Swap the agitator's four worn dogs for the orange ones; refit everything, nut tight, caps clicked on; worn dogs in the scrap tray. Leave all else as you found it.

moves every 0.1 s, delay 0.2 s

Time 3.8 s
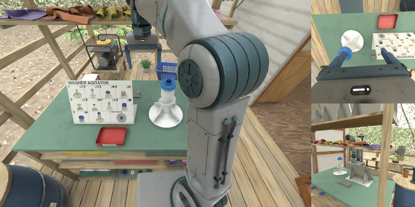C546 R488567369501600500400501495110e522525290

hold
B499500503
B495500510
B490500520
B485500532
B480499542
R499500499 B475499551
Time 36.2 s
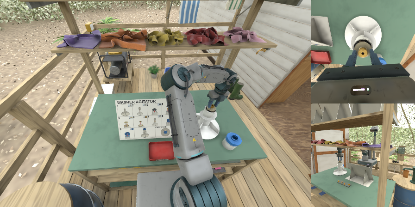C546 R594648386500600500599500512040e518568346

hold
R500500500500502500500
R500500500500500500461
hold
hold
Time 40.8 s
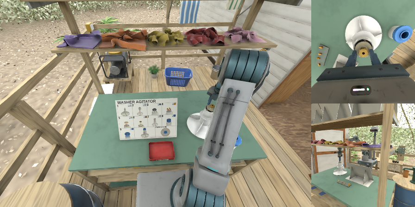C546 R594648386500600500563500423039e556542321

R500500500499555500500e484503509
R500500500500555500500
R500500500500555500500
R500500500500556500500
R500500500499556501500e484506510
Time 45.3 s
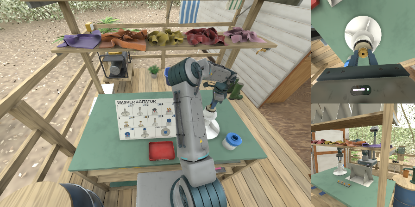C546 R594648386500600500520500598028e526558340

R500500500501444500500
R500500500500444500500
R500499500500444500500
R500499500501443500500e514490490
R500499500501443500500
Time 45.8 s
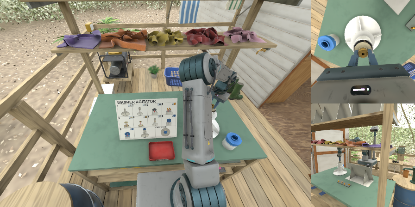C546 R594648386500600500419500559028e535550333

R500499500501444500500
R500499500500444500500
R500499500500443500500
R500499500501443500500e513494491
R500499500501444500500
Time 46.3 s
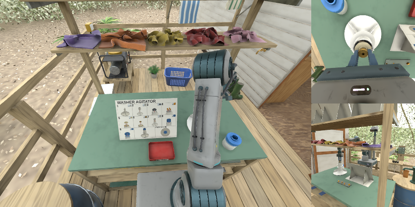C546 R594648386500600500404500471028e542547329

R500499500501444499500
R500499500501443499500
R499499500501443500500
R499499500501444500500
R499499500501444500500e512497493
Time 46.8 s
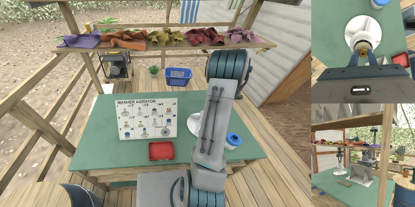C546 R594648386500600500475500403028e549544325

R499499500501443500500
R499499500501455500500
R499499500501478500500
hold
hold
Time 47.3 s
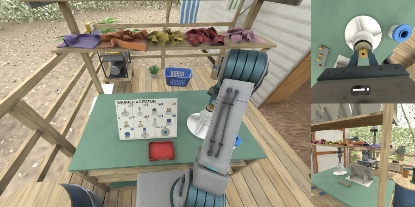C546 R594648386500600500566500425028e556543321

R499499500500500501511
hold
R500500499500504500500
R501500499500523500500
R500500500500544500500
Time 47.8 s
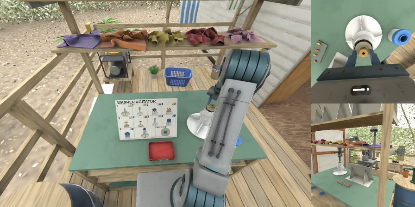C546 R594648386500600500570500428039e557543321

R500500500500554500500
R500501500500556501500
R501500500500556501500
R500500500499557500500
R500500500499557500500
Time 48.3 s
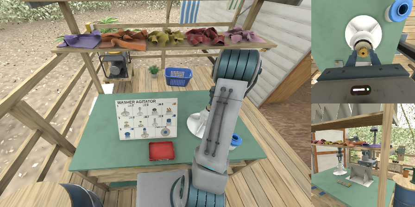C546 R594648386500600501505501400039e552543323

R500500500499556500500
R501500500500556500500e484506509
R500500500500556500500
R499500500500556501500
R500500500500556501500
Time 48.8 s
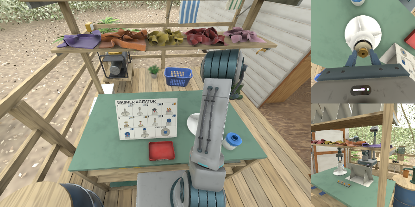C546 R594648386500600500417500445039e545545327

R501500500500557500500e483509511
R500500500499557500500
R499500500499556500500
R500500500500556501500
R501500500500556501500e484512511
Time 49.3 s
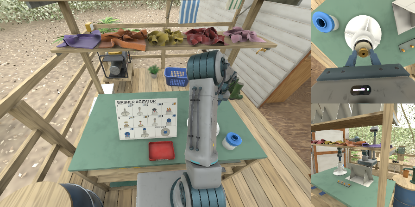C546 R594647386500600500410500543039e537549332

R500501500500556500500
R500501500500556500500
R500500499500557500500
R501500499500557501500e486515511
R500500501500556501500
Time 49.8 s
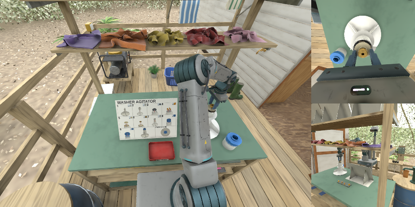C546 R594648386500600500489500599039e529555337

R500500501500556500500
R500500500499556500500
R500501499500556501500e488518510
R500501500500556501500
R500500500500557500500
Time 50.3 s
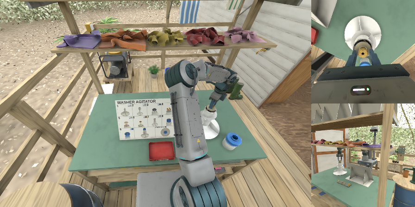C546 R594648386500600500580500560039e522563343

R501499500500553500500
R500500500500534500500e494512506
hold
hold
R501500500500500500461
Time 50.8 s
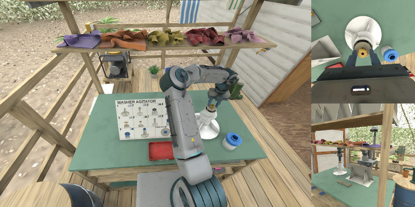C546 R594648386500600500597500475039e517570347

hold
hold
R501500500
R501500500500496500500
R501500500500477500500
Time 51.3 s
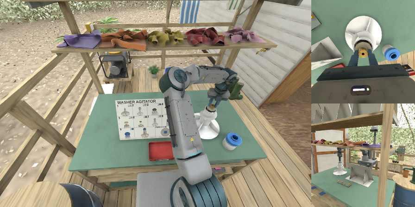C546 R594648386500600500596500473028e517571347

R501500500500456500500
R501500500500445500500e508484492
R501500500500443499500
R501500500500444499500
R501500500501444500500e511484490
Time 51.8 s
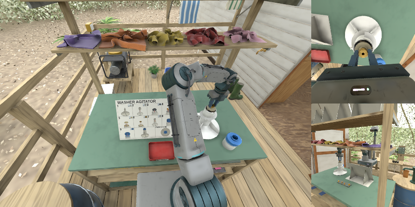C546 R594648386500600500594500535028e520566345

R501500500501443500500
R501500500501443499500
R501500500501444499500
R501500500501444500500e513486490
R501500500501443500500
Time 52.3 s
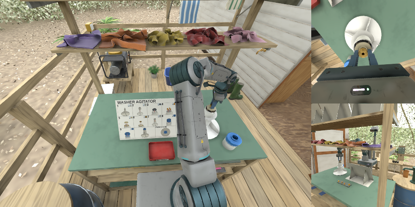C546 R594648386500600500519500598028e526558340

R501500500501443500500
R501500500501444500500
R501500500501444500500e514490490
R500500500501443500500
R500500500500443500500
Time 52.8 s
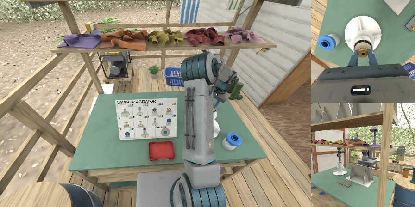C546 R594648386500600500426500567028e534551334

R500500500500444500500
R500500500501444500500
R500500500501443500500
R500499500501443500500e513494492
R500499500501444499500
